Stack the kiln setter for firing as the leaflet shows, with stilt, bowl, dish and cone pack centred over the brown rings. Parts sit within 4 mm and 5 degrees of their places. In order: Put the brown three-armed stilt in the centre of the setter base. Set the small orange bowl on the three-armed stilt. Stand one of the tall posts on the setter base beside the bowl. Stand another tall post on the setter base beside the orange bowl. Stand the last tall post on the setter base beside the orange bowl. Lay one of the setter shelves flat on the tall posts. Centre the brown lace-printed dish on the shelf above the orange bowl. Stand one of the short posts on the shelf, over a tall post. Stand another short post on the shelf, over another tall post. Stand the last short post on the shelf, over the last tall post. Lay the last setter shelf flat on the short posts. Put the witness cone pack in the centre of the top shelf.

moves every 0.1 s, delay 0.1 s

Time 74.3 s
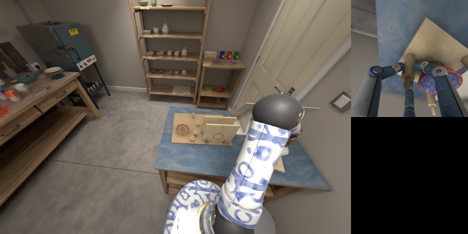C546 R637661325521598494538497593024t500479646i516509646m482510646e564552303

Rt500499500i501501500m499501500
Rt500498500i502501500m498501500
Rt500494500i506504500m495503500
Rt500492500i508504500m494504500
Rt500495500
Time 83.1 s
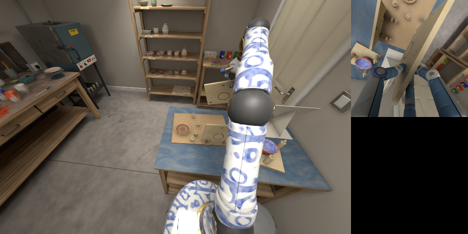C546 R578580392509595530515469594002t500485646i504505645m495505646e545548302

R511471495518505495500
R512475493518505494500
R515479491519505494500i467479465
R517482489519505494500t500530480
R518485487518504494500
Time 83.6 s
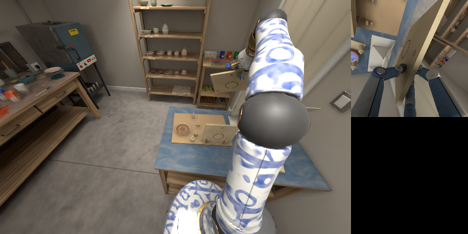C546 R584566391521579557518440578003t500486645i505505646m495505646e542538282

R520489485518504493500
R521492483518505492500
R522495481518505492500
R523498480518504492500m534477463
R525501479518503492500t500529481
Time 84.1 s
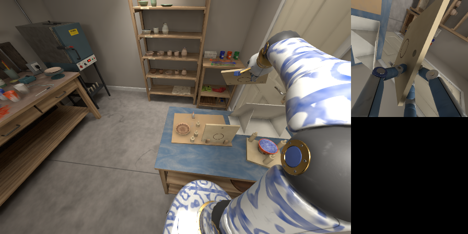C546 R595561384535555576515417553003t500486645i505505646m495506646e546534260

R525503478518503492500
R518503483514502494500
R510503489508501496500
R507502492506500497500
R509502491506500497500
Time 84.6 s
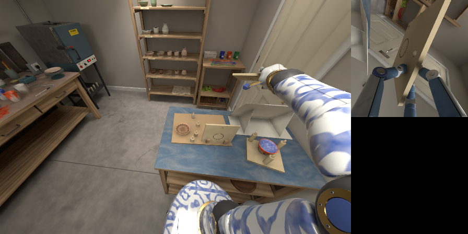C546 R605562375544530585506405531003t500486645i505505646m495506646e545534248

R510503491506500498500
R510503492506501498500e481500509
R513505489508501497500e483501510
R522512480512501494500m535477462e490500510
R531519470516500492500e503500512
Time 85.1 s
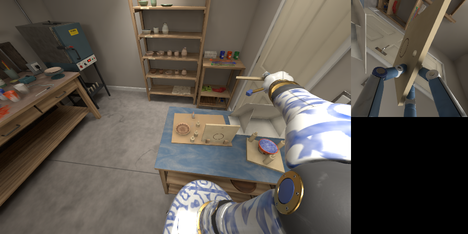C546 R610565371545520587501402522003t500486645i505505646m495506646e536534251

R536526465517500491500
R534531465516499492500
R531534467514498493500t500529482
R529536468513496494500
R527539469511495495500
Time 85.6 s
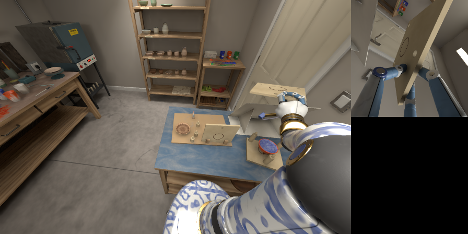C546 R626578355545492589488401497003t500486645i505505646m495506646e547534259

R525542470510494496500
R522543472508493497500
R520544474507492497500t500528482m535477461
R519546474506491498500
R517548475504491499500
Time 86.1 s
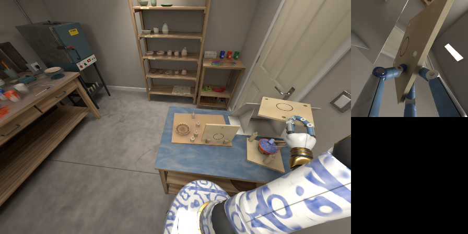C546 R638600339534477591482403482003t500486645i505505646m495506646e580543268

R515549476503491500500
R513548478502491500500e550545492
R512549478501490500500e546546479
R510546479501491500500e539544470
R507538483501492500500e529537472
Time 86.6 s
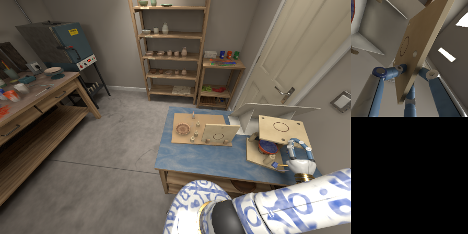C546 R645626327518474595485404477003t500486645i505505646m495506646e608565265

R504526489500494500500e518527483
R502513495
R500503499
Rt500528483
Rm535477460
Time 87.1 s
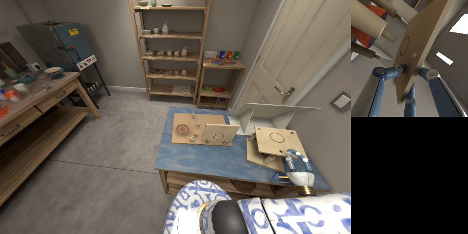C546 R647639321510476596487404477003t500486645i505505646m495506646e616577257

hold
R500498500502500501500
hold
R499498500
R499498500502500500500
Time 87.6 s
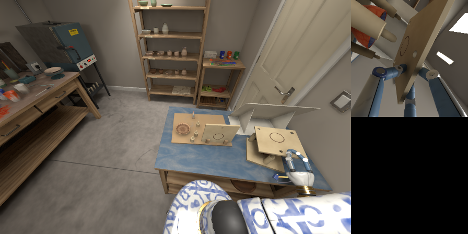C546 R647639321510475596487404477003t500486645i505505646m495506646e616577257

hold
hold
R499500500502502504500
R499502500502503508500m535476459
R499504500502504510500
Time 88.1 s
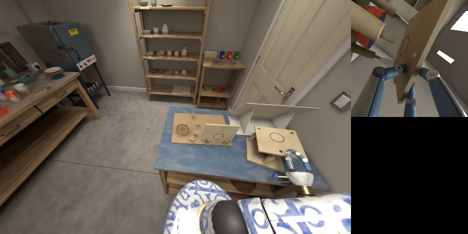C546 R647639321513475596490403476003t500486645i505505646m495506646e616577257

R499505500503504511500
R499509500503503508500
R499514500502502505500
R500518500
R500519500
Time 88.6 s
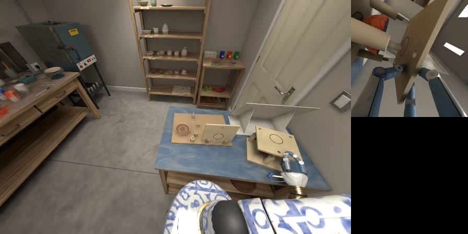C546 R647645321521476595502403475003t500486645i505505646m495506646e617580257

R500512500
hold
R499498500502500501500
Rm536476459
hold
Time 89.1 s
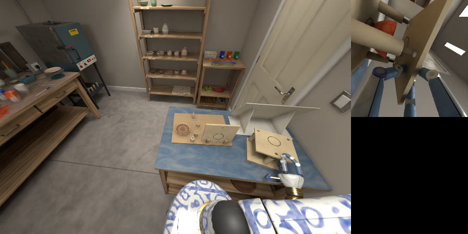C546 R647649321521476595502403475003t500486645i505505646m495506646e620585257

R500499501501499500500t500527484
R500501501501498500500m536476458
R500504501
R500506501501499501500
R500507500500500501500
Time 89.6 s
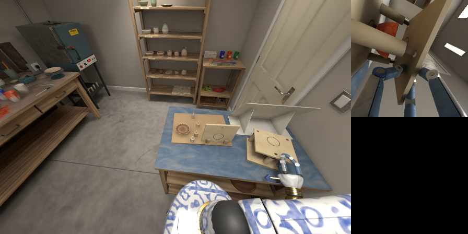C546 R647651322519476595503403475003t500486645i505505646m495506646e620585257

R499507500499500501500
R499505500497500501500
R500502500494500500500
R500498501490500500500
R500496501487500500500
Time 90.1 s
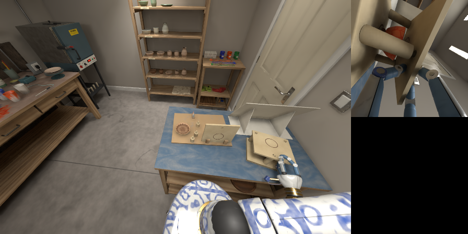C546 R647654322519485597504401484003t500486645i505505646m495505646e620585258

R499497501484499501500t500528483m534478464
R500497501482499501500
R500497500482499502500t500529482
R500498501483499504500
R500499501483500506500
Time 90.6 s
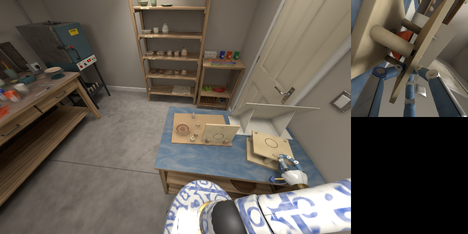C546 R647654322518514597506401513003t500484647i504504645m495504646e611569263

R500499501483500507500t500531480
R500499501486500506500
R500499501490500504500t500533479
R500500500494500502500i467481466
Rt500534478
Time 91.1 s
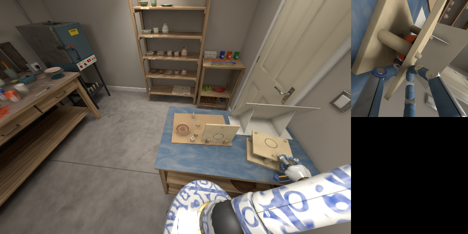C546 R647654323516537592515407534004t500481648i505503645m496504645e601558267

hold
hold
R500498500
R500498501496500501500t500527485i473484477m527483476
Rt500510496i490494494m510494494
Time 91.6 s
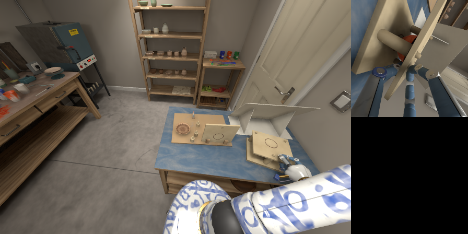C546 R647653323516537592515407535004t500481648i505503645m496504645e601558267

Rt500499500i500501500m500501500
R500499500i501501500m499501500
Rt500499499i501501499m498501499
Rt500499499i501501499m499501499
Rt500497499i505504500m494504500
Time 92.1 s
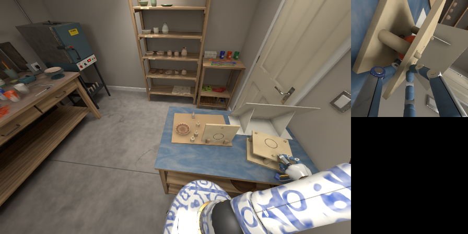C546 R647653323516540590515409537011t500476649i507504645m493505646e599557268

Rt500494498i511507501m488507501
Rt500496497i511507501
Rt500499498m492504501
R499500498t500503500i504502501
R495500488t500505500
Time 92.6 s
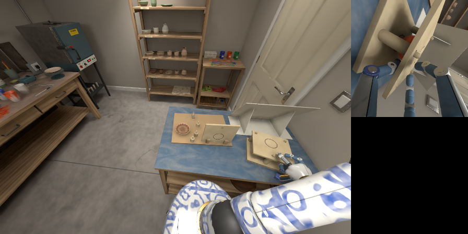C546 R647653323516540590515409538032t500472646i519511646m481511646e599557268

R491500477t500504500
R489500472
R490499475t500502500
R493500485
hold
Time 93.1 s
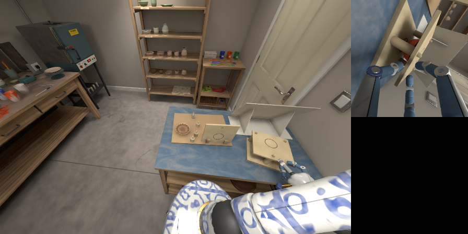C546 R643653312516540590516409538030t500476646i520511647m480512647e598555263

hold
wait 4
R501500499
hold
hold
hold
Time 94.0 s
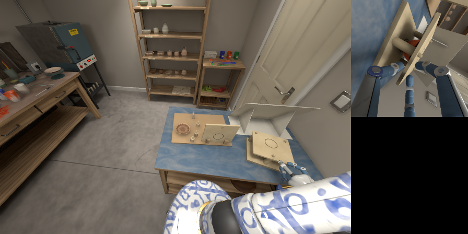C546 R643653311516540590515409538030t500477647i520511647m480512647e598555263

R500489511501500498500t500495500i505503500m495503500
R499478523501500497500t500489500i510506500m490505500
R497468533501501496500t500485500i514508500m486508500
R496462539502501495500t500483500i515509500m485509500
R493460542502501495500t500482500i516509500m484509500
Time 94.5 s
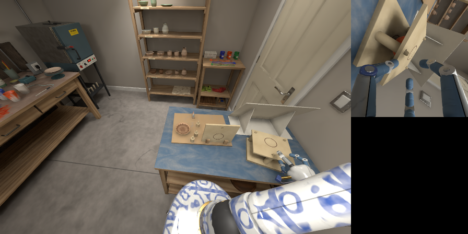C546 R642644321518538591512408536057t500462647i531518647m469518647e592550265

R490462542502501496500t500482500i516509500m484509500
R486463542502502496500t500483500i516509500m484509500
R482465541502502497500t500484500i516509500m484509500
R478467542501502498500t500484499i516509499m484509499
R474470542500502499500t500488499i512507499m488507499
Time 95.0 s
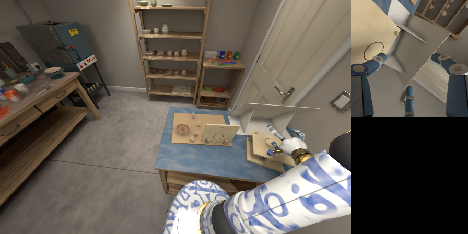C546 R636624343523534591506406534112t500435647i555532647m445532647e575541268

R469474542498503500500
R466479541497504502500
R462486539495504503500
R459492538493504504500
R455499536490504505500
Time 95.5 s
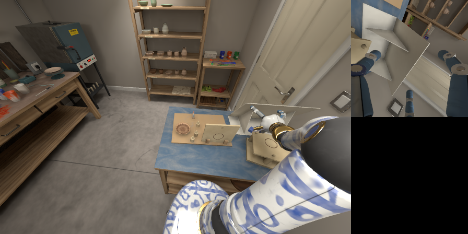C546 R619614364527540587511408539133t500426646i564537647m436537646e558536267

R453505533488505506500
R452511529486505507500
R451514526485504507500
R450517523484503507500
R448519521483502508500
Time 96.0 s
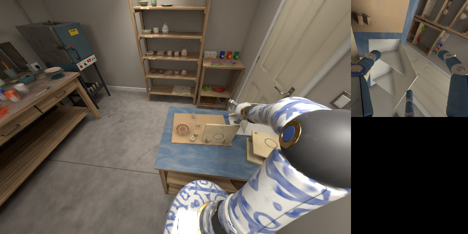C546 R594618380528562573525422557133t500426646i564537646m436537646e551535270

R449520518484503508500
R449520516484503508500
R448520514484502508500
R449521512484502509500
R449523511485502509500
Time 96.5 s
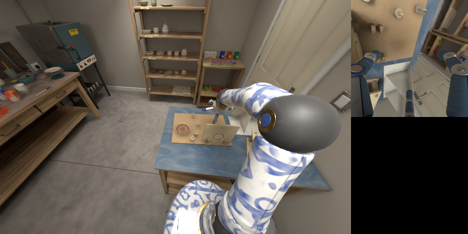C546 R567629388521584551538445575133t500425646i564537646m436537646e550538283

R449524510485502509500
R450524507485502508500
R450525505485502508500
R451527503486502507500
R452528501486503507500
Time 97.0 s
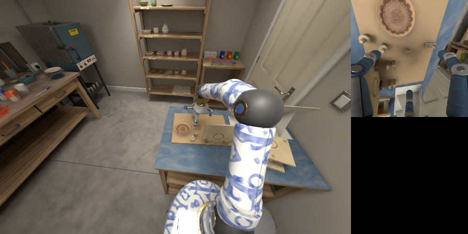C546 R540643391509596525547474584133t500426646i564537646m436537646e549547301

R452530499486503506500
R455530498487502505500
R463525497489502504500
R474518497492502503500
R487510498
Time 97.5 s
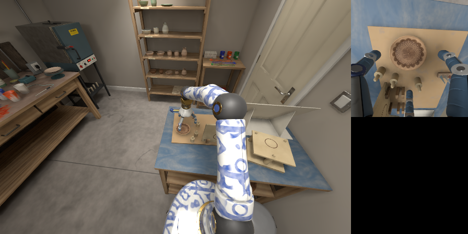C546 R517657390501600502553498585133t500426646i564537646m436537646e542561317

R496504499
hold
hold
R500509502
R500519503
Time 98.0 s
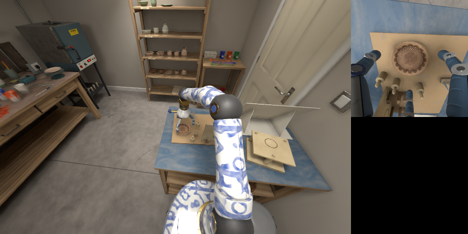C546 R515659390500600500553500585133t500426646i564537646m436537646e541563320

R500525503
R500525501
R500521500
R500516500
R500509500
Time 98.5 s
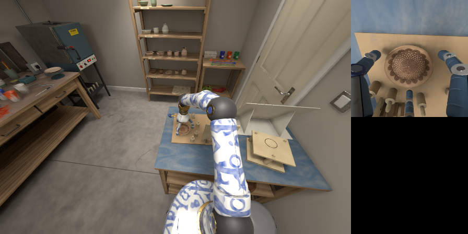C546 R515671391500600500553500585133t500426646i564537646m436537646e540569324

hold
hold
Rt500505500i497498500m503498500
Rt500508500i495497500m505497500
Rt500506500m505497500
Ri496498500m505497500
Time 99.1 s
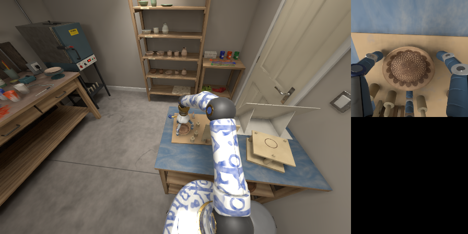C546 R515673391500600500553500585123t500431646i561535647m440535646e540570324

Ri495497500m505497500
Rt500501500m505497500
Rt500502500i495497500m505497500
Rt500504500i495497500m501499500
Rt500499500i495497500
Rt500502501i497498501m505497501
Rt500506501i493496501m511494501
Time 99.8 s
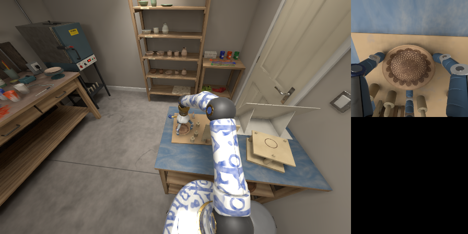C546 R515673391500600500553500585112t500433646i553531646m445532646e540570324

Rt500512501i488493500m516491500
Rt500512501i486492500m515491500
hold
hold
R501484500m513491500
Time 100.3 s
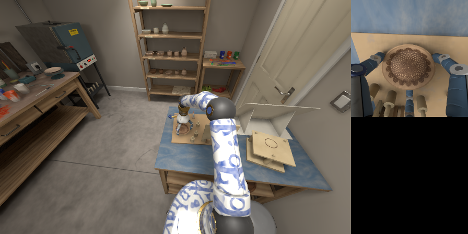C546 R515673391500600500553500585108t500434647i552530647m448531646e540570324

R504467499
R510454498
R516449498
R524449498500500499500
R532452496
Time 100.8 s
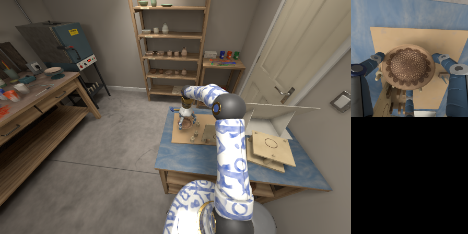C546 R520653390500600501553499585108t500434647i552530647m448530646e542562318

R539457496500501499500e518483482
R544461496e519486483
R547467495500501499500e517488485
R550470494500501498500e516490485
R552475494500501498500
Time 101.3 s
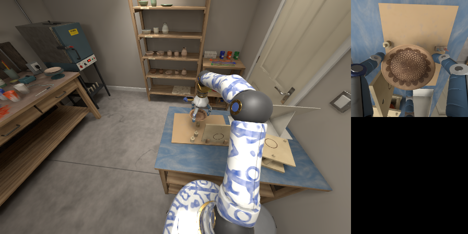C546 R542633387502600501554498584108t500434647i552530647m448530646e551553309

R554479494500501499500i488492501m512490501
R555483493500502499500
R556486492
R556489491500501499500
R557492489500501499500
